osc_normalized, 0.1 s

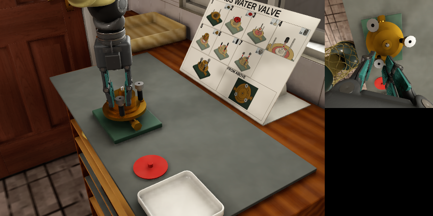R 650 -35 1002, 0 0 -100, 71 -70 0, 29. Camera 197 -589 1405, 63 57 -53, 65 -76 -5

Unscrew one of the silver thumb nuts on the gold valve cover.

[0.000, 0.002, -0.002, 0.000, 0.000, 0.000, 0.75]
